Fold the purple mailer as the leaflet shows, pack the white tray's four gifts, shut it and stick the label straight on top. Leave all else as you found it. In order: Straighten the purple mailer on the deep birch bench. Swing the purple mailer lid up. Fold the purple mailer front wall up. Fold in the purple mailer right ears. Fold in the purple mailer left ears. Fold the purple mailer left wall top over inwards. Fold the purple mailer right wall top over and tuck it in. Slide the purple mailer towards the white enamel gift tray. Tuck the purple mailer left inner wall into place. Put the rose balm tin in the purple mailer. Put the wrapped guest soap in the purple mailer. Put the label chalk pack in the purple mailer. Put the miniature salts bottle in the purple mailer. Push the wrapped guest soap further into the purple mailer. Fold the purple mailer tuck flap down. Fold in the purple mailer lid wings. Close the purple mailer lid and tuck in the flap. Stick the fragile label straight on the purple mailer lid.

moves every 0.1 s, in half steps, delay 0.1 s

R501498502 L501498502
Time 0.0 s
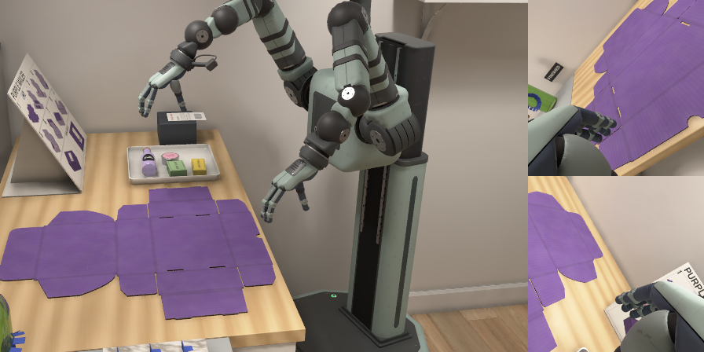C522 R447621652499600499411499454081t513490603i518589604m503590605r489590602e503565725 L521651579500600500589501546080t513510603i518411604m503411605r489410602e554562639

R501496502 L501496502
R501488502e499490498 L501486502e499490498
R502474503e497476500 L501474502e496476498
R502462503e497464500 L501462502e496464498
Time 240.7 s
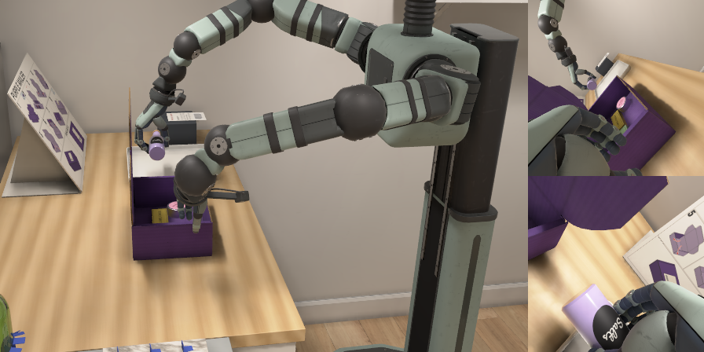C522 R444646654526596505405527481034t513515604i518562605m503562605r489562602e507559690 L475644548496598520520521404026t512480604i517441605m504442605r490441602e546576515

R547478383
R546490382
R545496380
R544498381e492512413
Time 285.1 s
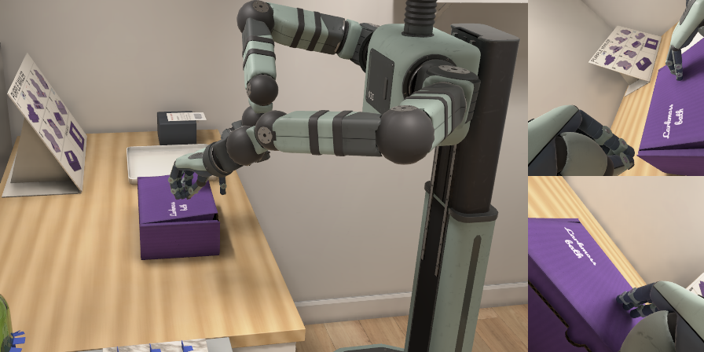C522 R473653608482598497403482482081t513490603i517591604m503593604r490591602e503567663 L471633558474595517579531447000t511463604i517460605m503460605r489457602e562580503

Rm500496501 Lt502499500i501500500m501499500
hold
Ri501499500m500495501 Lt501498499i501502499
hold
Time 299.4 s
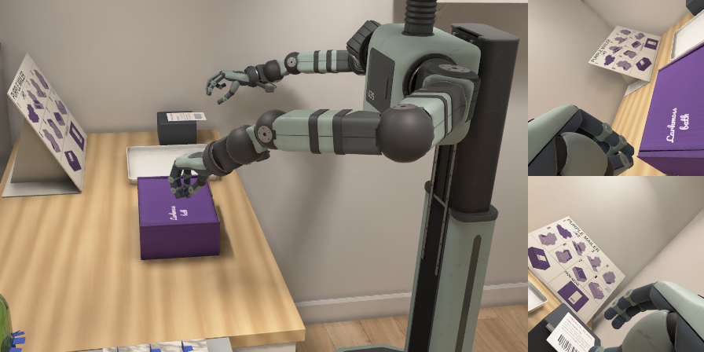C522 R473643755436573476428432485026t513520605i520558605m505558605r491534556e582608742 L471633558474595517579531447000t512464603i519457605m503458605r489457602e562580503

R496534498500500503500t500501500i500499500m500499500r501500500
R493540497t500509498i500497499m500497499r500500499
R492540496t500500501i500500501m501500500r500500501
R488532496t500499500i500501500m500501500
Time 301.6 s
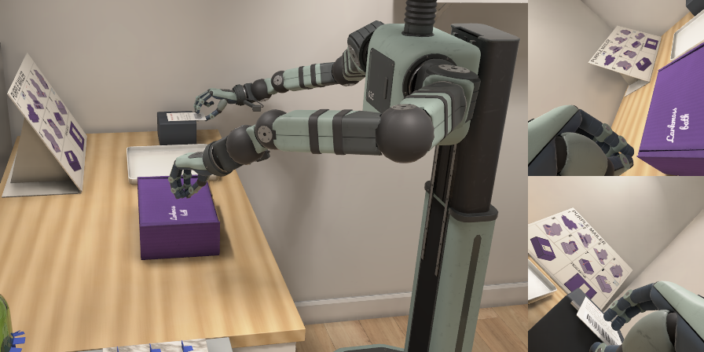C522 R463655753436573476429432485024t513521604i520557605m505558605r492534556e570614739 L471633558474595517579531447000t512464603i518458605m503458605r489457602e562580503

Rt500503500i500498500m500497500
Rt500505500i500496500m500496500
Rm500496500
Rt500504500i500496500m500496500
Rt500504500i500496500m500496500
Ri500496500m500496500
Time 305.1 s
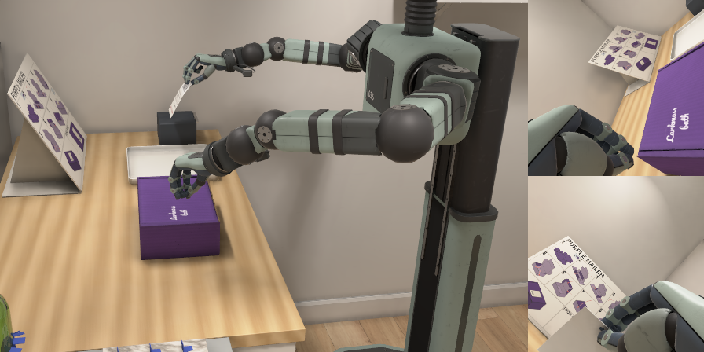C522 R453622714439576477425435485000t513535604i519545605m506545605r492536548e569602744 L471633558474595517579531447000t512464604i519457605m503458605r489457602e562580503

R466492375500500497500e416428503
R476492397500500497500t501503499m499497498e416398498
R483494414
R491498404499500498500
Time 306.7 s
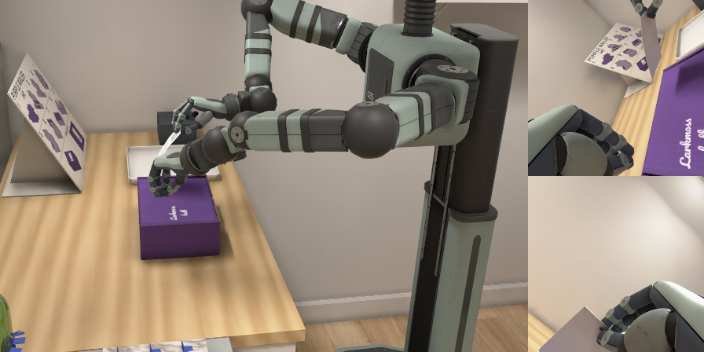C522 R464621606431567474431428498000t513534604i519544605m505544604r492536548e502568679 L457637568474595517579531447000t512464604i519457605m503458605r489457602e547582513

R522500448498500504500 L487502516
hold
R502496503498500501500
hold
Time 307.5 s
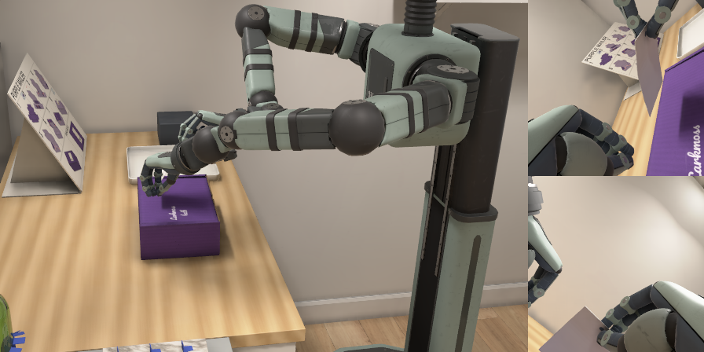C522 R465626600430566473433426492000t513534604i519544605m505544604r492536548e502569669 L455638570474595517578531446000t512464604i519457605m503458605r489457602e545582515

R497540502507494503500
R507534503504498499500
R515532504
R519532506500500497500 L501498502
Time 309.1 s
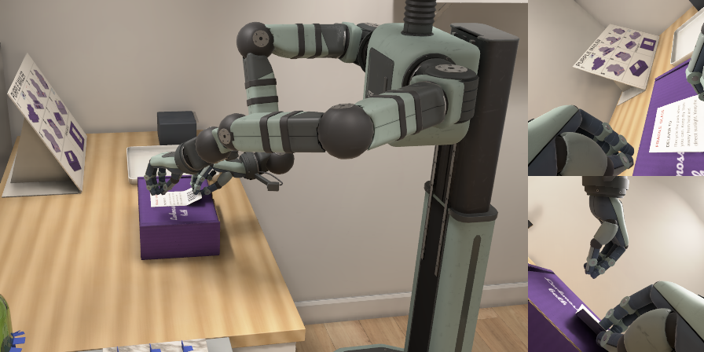C522 R472651601433570474431429486000t513534604i519544605m505544604r492536548e504577653 L455642580474595517578531446000t512464604i519457605m503458605r489457602e542585518

L497514541
L496524564
L495528569
L495528559500500500500
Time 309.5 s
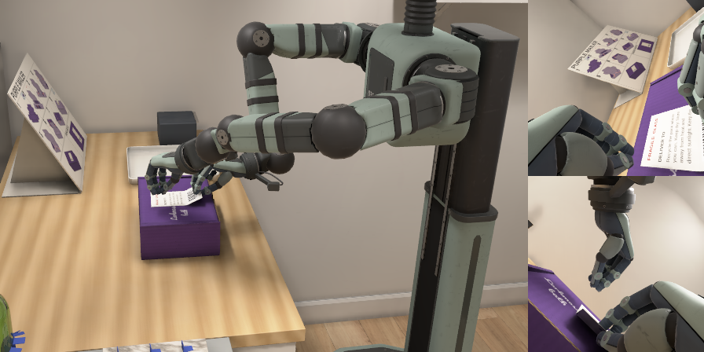C522 R472651601433570474431429486000t513534604i519544605m505544604r492536548e504577653 L454646589474595517578531446000t512464604i519457605m503458605r489457602e537587525

L497528541
L501528522t500498499e491524519
Rt499504499 L501526509e495526513
L501520502
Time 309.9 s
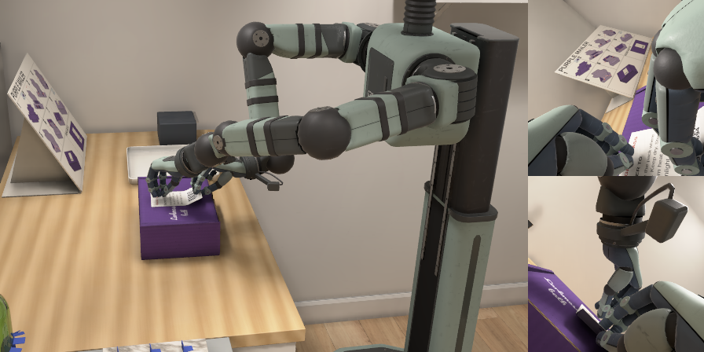C522 R472651601433570474431429486000t513534604i519544605m505544604r492536548e504577653 L453652597474595517578531446000t512464603i519457605m503458605r489457602e534592529

Lt501494498i499505499m500502499
Rt500505499i500498499m500498500 Lt502483492i498511495m501506497
L503508500t504473484i498518491m501509495
Lt505473483i498518490
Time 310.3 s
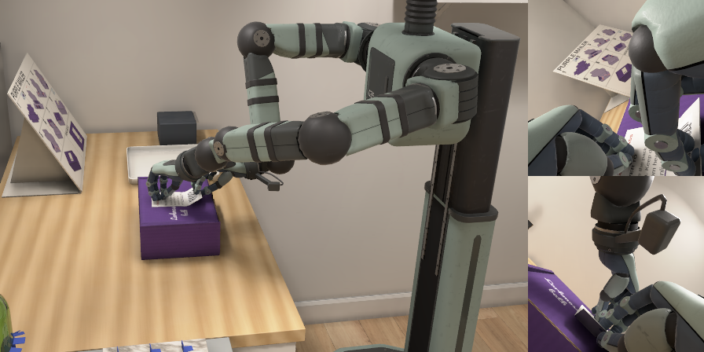C522 R473651601433570474431429486000t512534604i519544605m505544604r492536548e504577653 L453653597474595517578532446000t512461602i518459605m504459605r489457602e534592529

Rt500503499m500499499 Lt505474484i498517491m500509495
Rt500500499i499500500m500500499 Li499517491
Rt500499500i500501500m500501500
Rt500499500m500501500 Lt506474485
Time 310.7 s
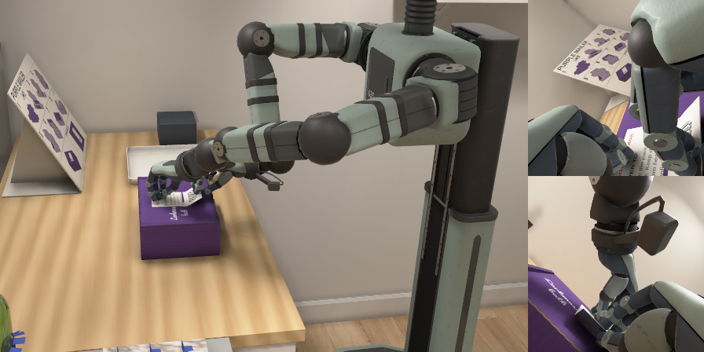C522 R472651601433570474431429486000t512533604i519544605m505544604r492536548e504577653 L453653596474595517578532446000t511459602i517461604m504458604r489457602e534592529

Rt500499500i500502500m500502500
Rt500498500
Rt500495500i500505500m500505500 Lt504481489i499512494m499507497
Rt500493500i500506501m500505501r500499503 Lt502489493i500508497m499505498
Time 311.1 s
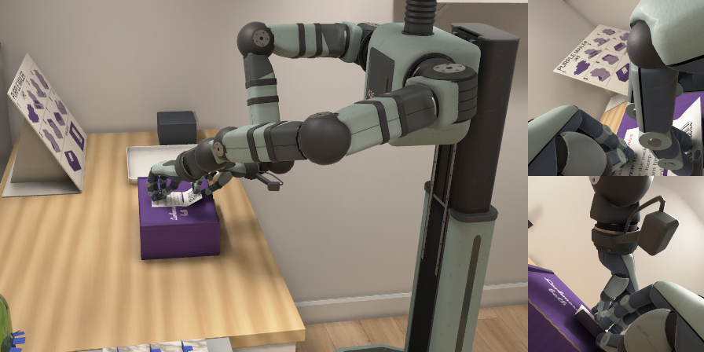C522 R472651601433570474431429486002t512531604i519546605m505546604r492536548e504577653 L453653597474595517578532446000t511458602i517460604m504458604r489457602e534592529

Rt500493500i501505501m500505501r500499505 Lt501497498i501503500m499502500
R503498500t500494500 Lt501504500i501499500m500500501
Ri501502500r500499504 Lt500503500
Ri500501500r500499503
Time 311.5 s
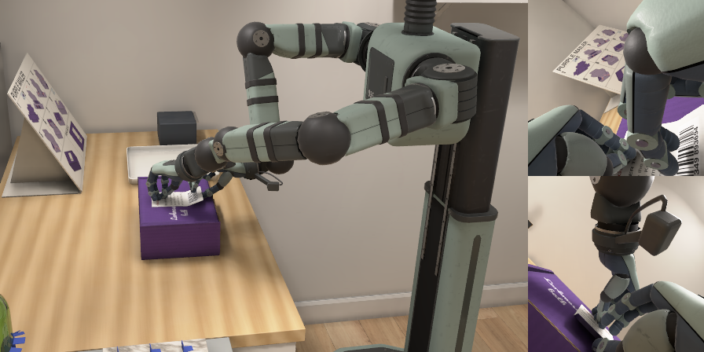C522 R472651601433570474431429486014t512525604i520552606m505552605r492534553e504577653 L453653597474595517578532446000t511461602i519461605m502459604r489457602e534592529

Lm500499501
Rt500499500m500501500r500500501 Li501498501
R508498504t500501500
R522496511t500502500 Lt500501500
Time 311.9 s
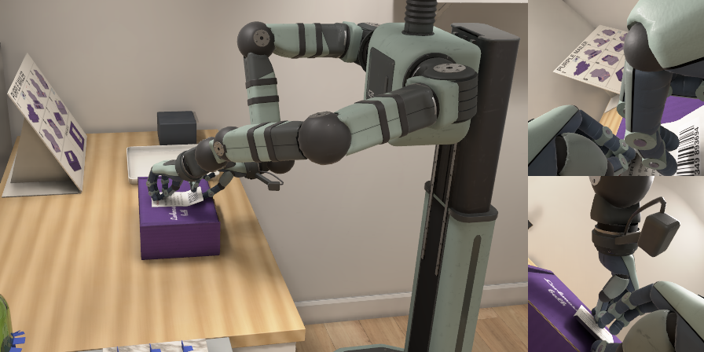C522 R473651601433570474431429486016t512523604i520552605m505552605r492534555e504577653 L453653597474595517578532446000t511462602i519460605m502459605r489457602e534592529

R527488525502498499500 Lt500501500
R521478547505496494500t500502500
R507470566509490489500 L504502499
R489466579511486485500 L510490500
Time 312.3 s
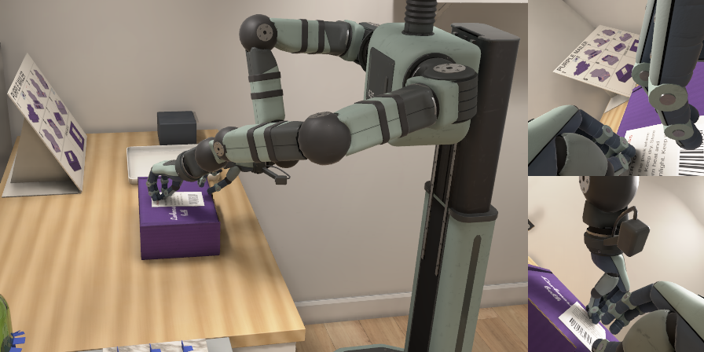C522 R477647608436572474430431482014t513526604i520552605m505553605r492534555e505566652 L453653597474595517578532446000t511462601i520459605m502458605r489457602e534592529

R476462583513482481500 L518484502
R468462584515480477500e526406558 L528484505
R464464581517480478500 L533492506
R462468581517478478500 L535496507
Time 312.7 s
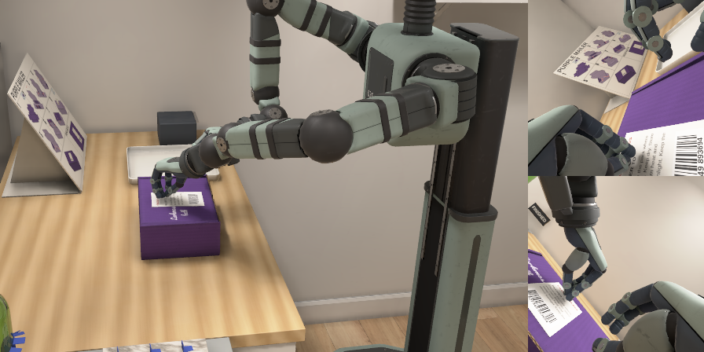C522 R472640624451583474424444466014t513526604i520552605m505553605r492534555e511547661 L457651597474595517578531446000t511462601i520459605m502458605r489457602e536591526

R459470580517478476500 L529506506
R456470580517478476500 L521518505
R464474564515482480500 L514520502
R484486533 L507512500
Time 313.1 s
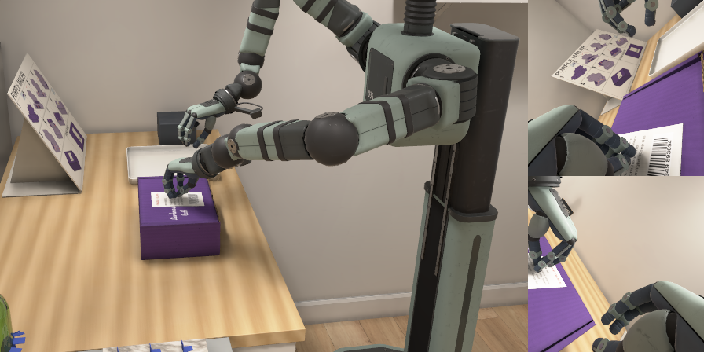C522 R463634641468592479424462448014t513526604i520552605m505553605r492534555e517536671 L462653598474595517578531446000t511462601i520459605m502458605r489457602e537592525

L507502500
R503500498 L513490501t500500501m500501500
L518482502
L525482504
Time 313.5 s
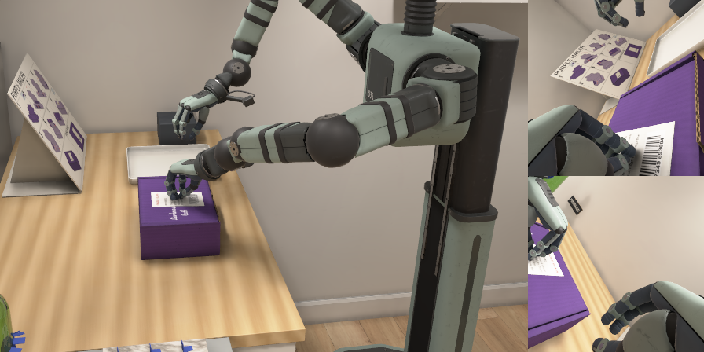C522 R462633644472594480424465445014t513526604i520552605m505553605r492534555e517535671 L464652599474595517578531446000t511462602i520459605m502458606r489457602e538590524

L532492507
L535498507i499500500e511510488
L531506505e509514491
L522518504
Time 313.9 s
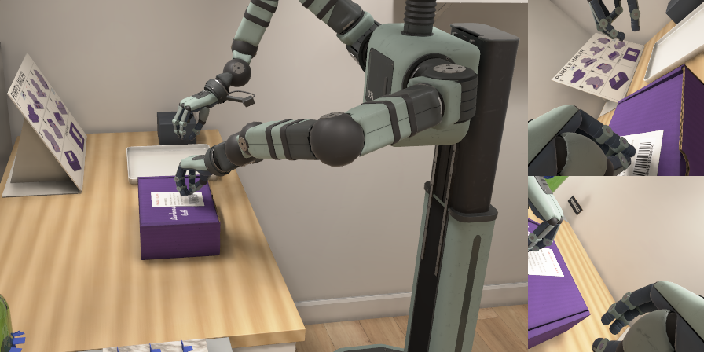C522 R462633644472594480424465445014t513526604i520552605m505553605r492534555e518535671 L470651600474595517578531446000t511462602i519459605m502458606r489457602e540591521

L516522501i500501500
Lm501501500
L506494501
L504472502m501502499
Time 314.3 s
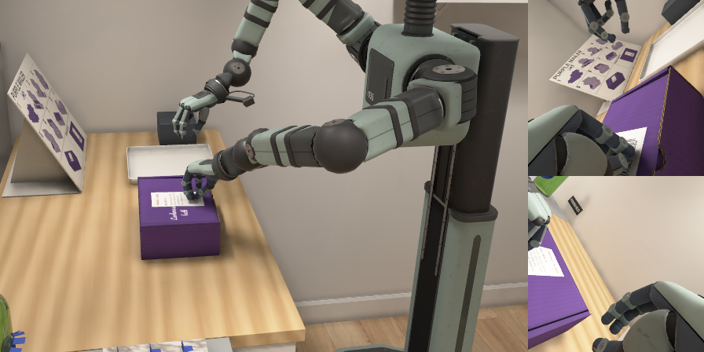C522 R462633644472594480424465445014t513526604i520552605m505553605r492534555e518535671 L472653600474595517578531446000t511462602i519459605m502457606r489457602e540592521

L500460500
L502474499
L503492500
hold
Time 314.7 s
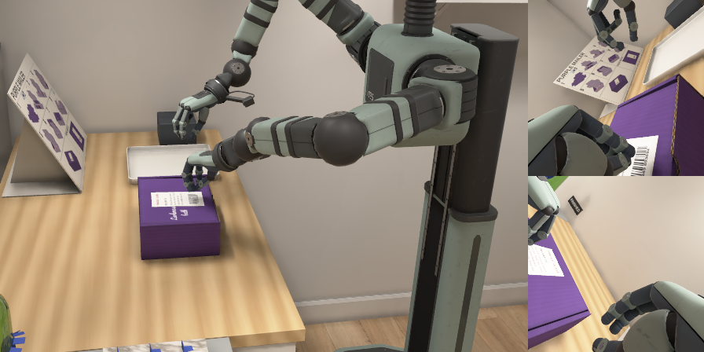C522 R462633644472594480424465445014t513526604i520552605m505553605r492534555e518535671 L472648600474595517578531446000t511462602i520459605m503458606r489457602e540589520

hold
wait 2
R502500503
hold
hold
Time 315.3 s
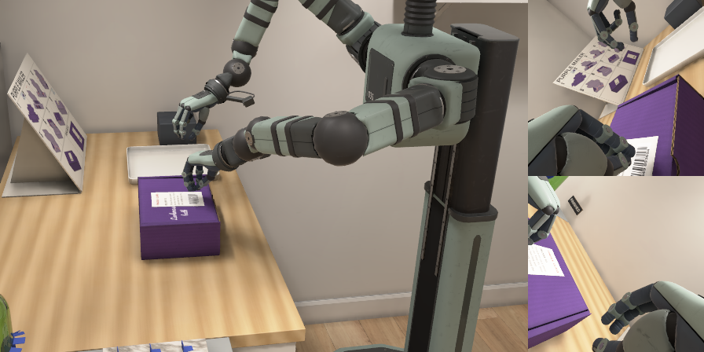C522 R462633644472594480424465445014t513526604i520552605m505553605r492534555e517535672 L472648600474595517578531446000t511462602i520459605m503458606r489457602e540589521

hold
Rt500496500i500504500m500503500 L515468477t500502500i500499500m500499500r500499500
Rt500493500i500507500m500507500 L529440450t500511501i500491502m499492501r500492501
Rt500490500i500510500m500510500 L538438422t500522501i501481502m499483501r500483501e562468439
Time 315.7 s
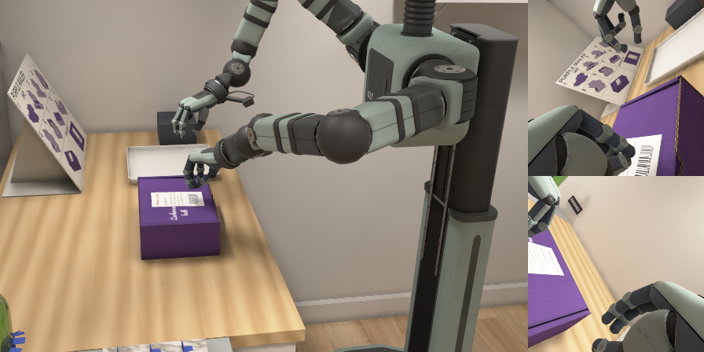C522 R462633644472594480424465445023t513522604i520557605m505557605r492534555e517535672 L476640594474595517578531446001t511467603i520454606m502454606r489453603e544585516

Rt500490500i500510500m500510500 L540458404t500524501i500478501m500476501r500480500e577480436
L537468396t501517500m501484499r500487499e583486437
L534472395i498491498r500492499e585488447
L535470397r500496499
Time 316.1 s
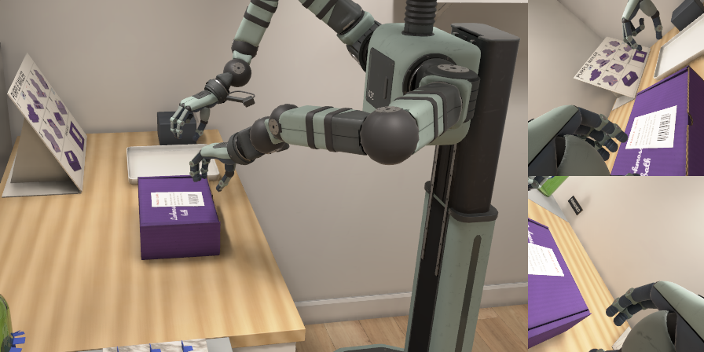C522 R462633644472594480424465445039t512514604i520565606m505565605r492534555e517535672 L483634571474595517578531446039t512487603i519435606m503435606r489436602e562581503

L535472404t501501501
L523482439
Lt501499501r500499500
L500498500
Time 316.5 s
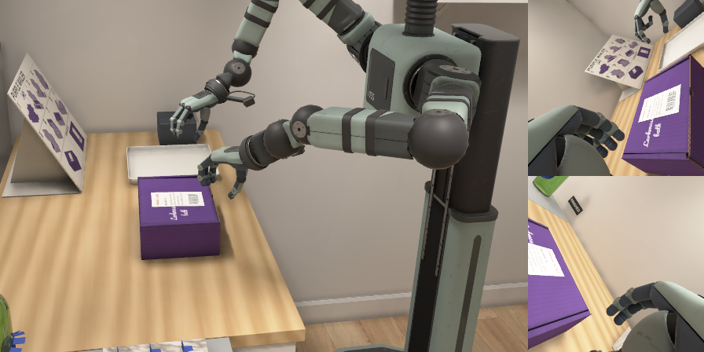C522 R462633644471594480424465445039t512513604i520566606m505565605r492534555e517535672 L487630560474595517578531446041t512488604i518434605m503435605r489434602e574580498

hold
hold
hold
hold
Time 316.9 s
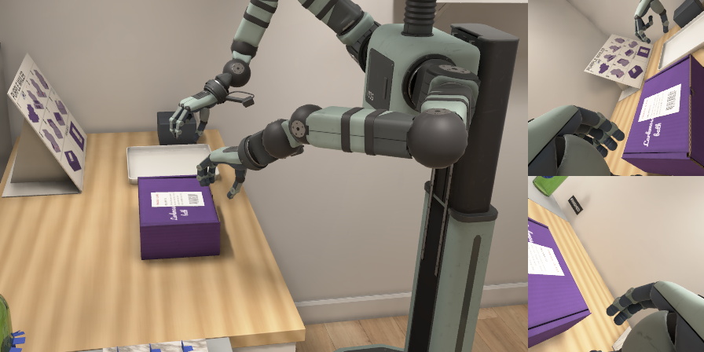C522 R462633644472594480424465445039t512513604i520566606m505565605r492534555e517535672 L487630561474595517578531446040t513487604i518434605m503435605r489434602e574580498

R504498502
hold
hold
R501498502
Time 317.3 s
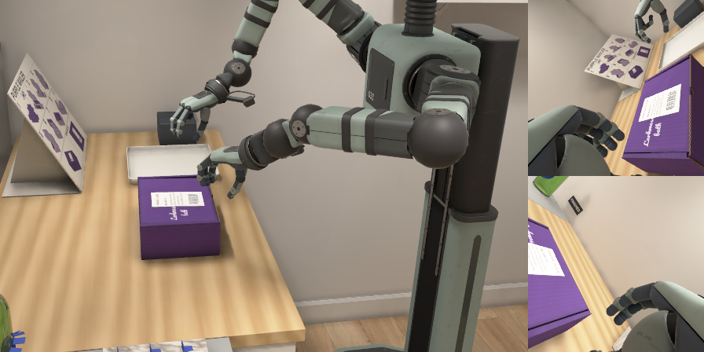C522 R462633644472594480424465445039t512513604i520566606m505565605r492534555e517535672 L487630561474595517578531446040t513487604i518434605m503435605r489434602e574580498

hold
hold
hold
hold
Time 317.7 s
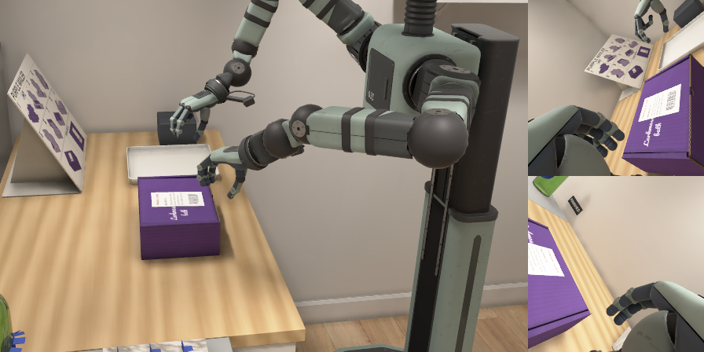C522 R462633644472594480424465445039t512513604i520566606m505565605r492534555e518535672 L487630561474595517578531446040t513487604i518434605m503435605r489434602e574580498

hold
hold
hold
hold
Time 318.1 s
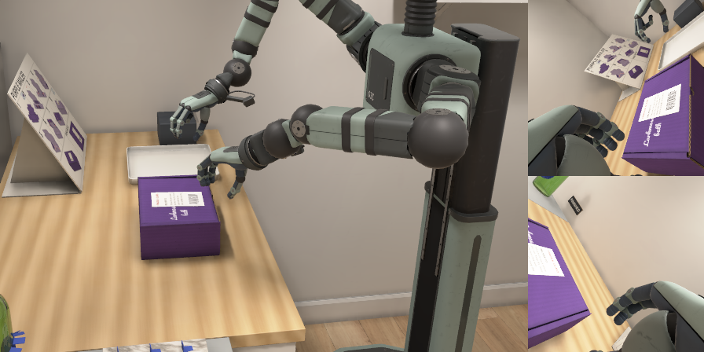C522 R462633644472594480424465445039t512513604i520566606m505565605r492534555e518535672 L487630561474595517578531446040t513487604i518434605m503435605r489434602e574580498

done
